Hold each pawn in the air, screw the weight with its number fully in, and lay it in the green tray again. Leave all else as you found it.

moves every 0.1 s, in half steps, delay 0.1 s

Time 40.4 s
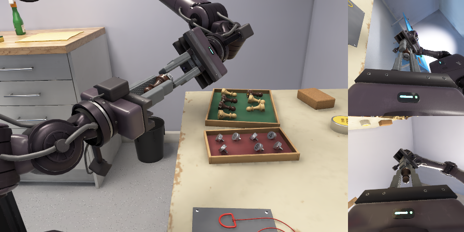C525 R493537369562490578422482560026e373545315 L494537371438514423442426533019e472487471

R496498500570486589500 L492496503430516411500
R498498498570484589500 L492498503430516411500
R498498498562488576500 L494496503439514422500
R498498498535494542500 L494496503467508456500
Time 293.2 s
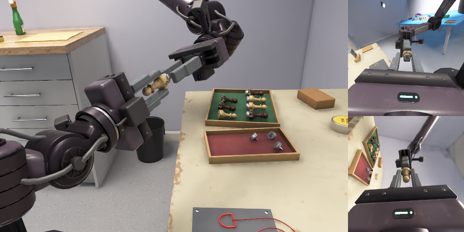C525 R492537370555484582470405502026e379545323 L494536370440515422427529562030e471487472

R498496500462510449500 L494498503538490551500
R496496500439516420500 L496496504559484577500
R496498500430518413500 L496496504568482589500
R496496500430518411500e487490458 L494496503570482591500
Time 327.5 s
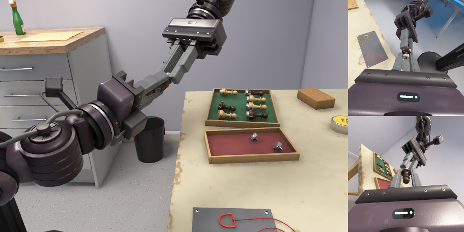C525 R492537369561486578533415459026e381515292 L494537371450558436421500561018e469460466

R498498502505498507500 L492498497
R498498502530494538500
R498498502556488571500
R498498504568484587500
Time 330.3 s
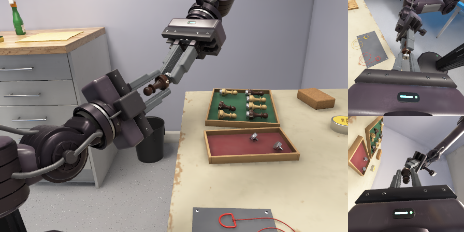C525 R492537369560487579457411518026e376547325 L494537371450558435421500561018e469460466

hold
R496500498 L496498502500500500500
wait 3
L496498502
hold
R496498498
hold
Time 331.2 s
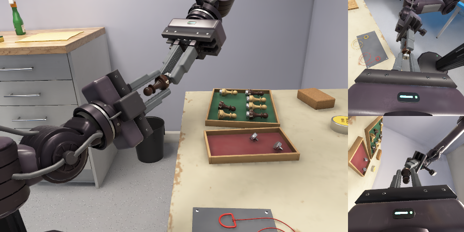C525 R492537369560487579457411517026e376547325 L494537371450558435421500561018e469461466

L496496502500500500512
hold
hold
L498498502
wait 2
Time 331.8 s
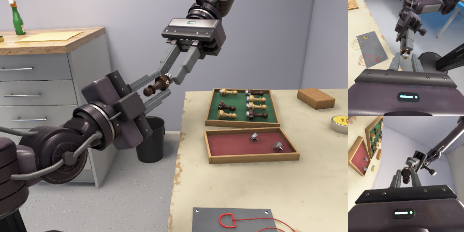C525 R492537369560487579457411517026e376547325 L494537371450558435421500561030e469461466

hold
R496498502481504476500 L496498502509484525500
R498498502453510438500 L498496504523460565500
R498498500435514418500 L500496504530448588500
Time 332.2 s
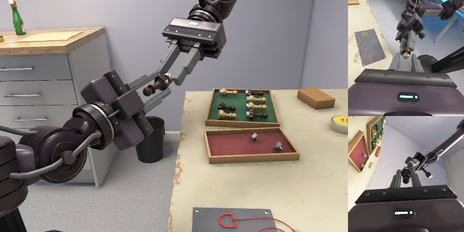C525 R492537369560487579446421528026e376547324 L494537371448554434417485553030e470463467

R498498500430516411500 L498496502535450597500
R496498500430516411500 L494496499539458601500
R496496500430516411500 L492496499538464603500
R496498498433514416500 L492498501539470599500
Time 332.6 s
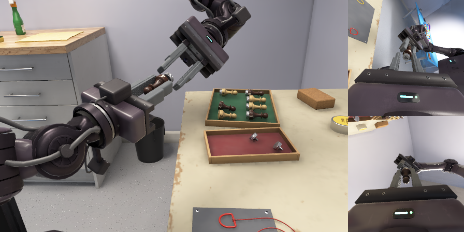C525 R492537369561488578421494561026e374545316 L495537371441531425443418511030e472481471

R496498500439512422500 L494496503540478589500
R496496502442512425500 L494496503543484584500e502504498
R496496500439514420500 L492496503553484585500e500500500
R498498500434516414500 L492496503562484586500e500502500
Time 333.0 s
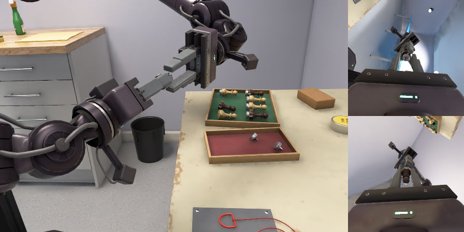C525 R492537369561488578445565553026e372542309 L495537371439514422509403476030e471489472

R498496500430516409500 L496494504566484586500
R496500500430516411500 L493498505568484587500
R496496500430516411500 L494494501568486587500
R496498500430516411500 L494496503568486587500
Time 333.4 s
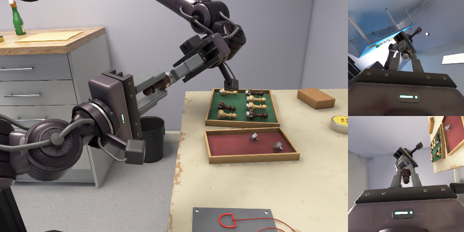C525 R492537369562487577509599509026e372537302 L495537371439513422565452442030e471491472

R496498500430514411500 L494496503568486587500e502490498
R496498502430514411500 L494496503568486589500
R496496502432516409500 L494496503568486589500e502498496
R496496502432516409500 L494494503568484589500e500496498
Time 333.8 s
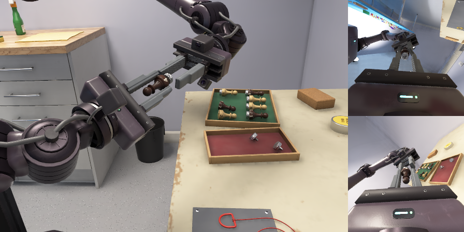C525 R492537369562487577566562458026e373531297 L495537371439513422577534446030e471490472

R496498500430516411500 L491496505570484589500
R498498500430516411500 L493494505570484589500
R498500502432514413500 L494496503568486589500
R498498502433514416500e523468497 L494496503566486586500e502494498
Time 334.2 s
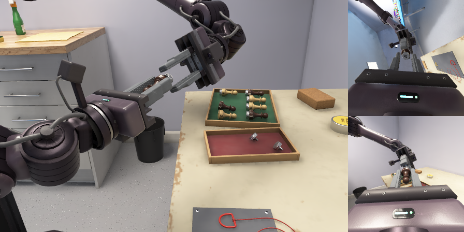C525 R492537369561485578575480437026e376524294 L495537371439514422534593490030e471490472

R496498500437514418500 L494496503565486584500
R496494500439514420500 L491494505561486580500e502484498
R496500502458510447500 L491498505549490562500
R498498500482504478500 L493496505532494538500
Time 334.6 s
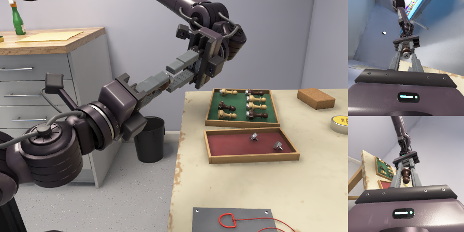C525 R492537369561485578537418456026e380517293 L495537371439513422473590536030e471490472

L494496503519496526500
L494494501517496524500e500526498
L494496503518496522500
L492496503519496524500
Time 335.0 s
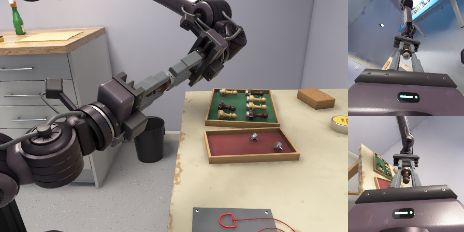C525 R492537369561485578532415459026e381516292 L495536371439513422455576547030e471493472

R496500502 L490500503519496524482
L494496503513498514500
hold
hold
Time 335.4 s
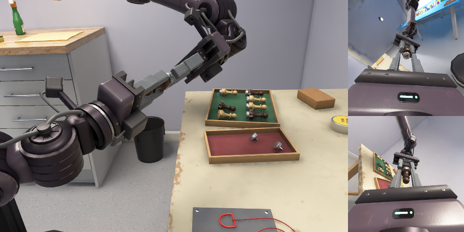C525 R492537369561486578533415459026e381516293 L495537371439513422444562554030e472497471

L492496503500500500500
L492496501
R496500502502498502500 L492496501498500498500
R496500502525494531500 L492496501475504469500e500510498
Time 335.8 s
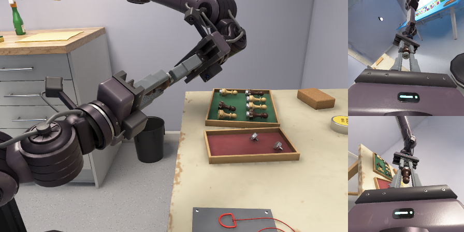C525 R492537369561485578533415459026e381516292 L495537371439513422444562555019e472496471

R496498502553488567500 L492496501448510431500e500514498
R496498502567484584500 L492496501434514414500e498496502
R496498500570484589500 L492496499430516411500e502478504
R498498502570484589500 L492496501430516409500e500474504
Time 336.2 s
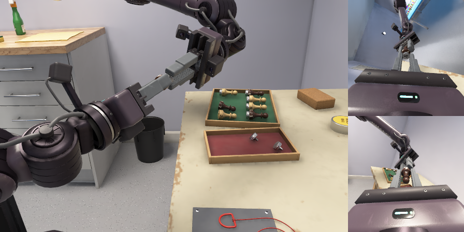C525 R492537369561485578570463438026e378520293 L495537371439513422489596525019e471497471

R498498502570484589500 L492496501430514409500e501470508
R498498502570484589500 L492498501432514409500e501476506
R498496502570484589500 L492496501432514409500e498488502
R498496502570486589500 L492496501430514409500e500494502
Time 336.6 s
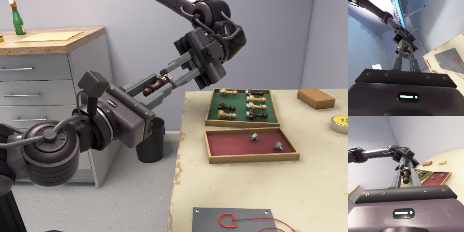C525 R492537369562486577573548451026e374528295 L495536371439513422554579471019e471492472

R498496504570486589500 L494498501430514409500e502498498
R498496504570484587500 L494498501432514409500
R498496504570484587500 L496498500432514409500e502500498
R498496504570484589500e502524530 L496498500430514409500e500510496
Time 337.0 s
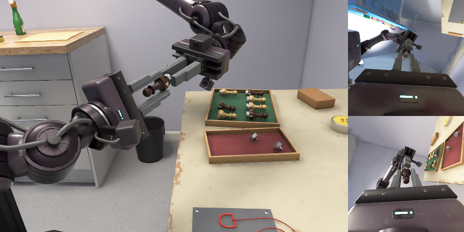C525 R492537368562487577522597498026e372535299 L494536371439513422579504439019e471490472

R496494504570484589500 L496498502430514409500
R495494505570484587500 L496498502425514403500
R495498505572484587500 L494502501428514407500
R495496505572482587500 L496498500432514409500
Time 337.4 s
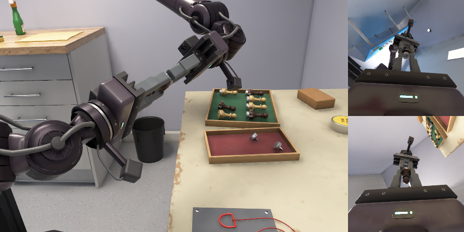C525 R493537368562488577456576547026e372540306 L494536371438513422547426451019e471490472

R496496504570482589500 L496498500432514411500
R495498505570482589500 L496498500430514411500
R495498507570484589500 L496498502430514409500
R495498507570484589500 L496498502430514409500
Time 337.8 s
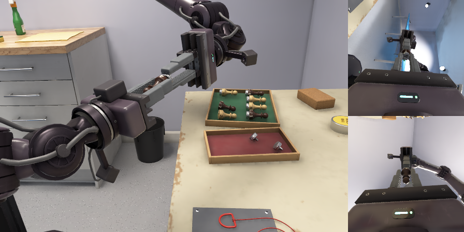C525 R493537368561488578421500562026e373544314 L494537371439513422481402499019e471490472

R495498505570482589500 L496498500430514409500
R496498504570482589500 L496496500430514409500
R495498505568484587500 L496496500434514414500
R495500505546490558500 L496496502454510442500
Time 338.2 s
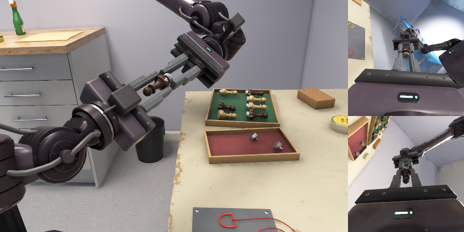C525 R492537368560487579443424531026e375547322 L494537371439513422429449548019e471490472

R498500504518496522500 L496496502483502476500
hold
hold
L494494499500500502512
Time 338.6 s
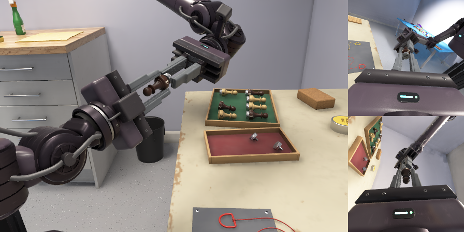C525 R492537369560486579457411517026e376547325 L494537371439514422423470555019e471490472

hold
hold
R498500504
hold
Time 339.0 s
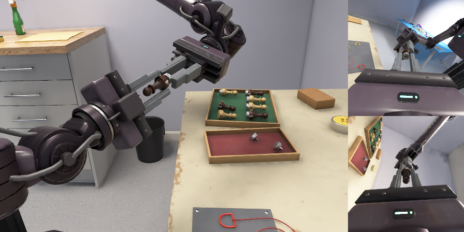C525 R492537369560486579457411517026e376547325 L494537371439513422423469556028e471490472

hold
R498498500498500498500 L496498504502498502500
R498498500475504469500 L496498504525494529500
R496498500447512433500 L494496503553488567500e502502502
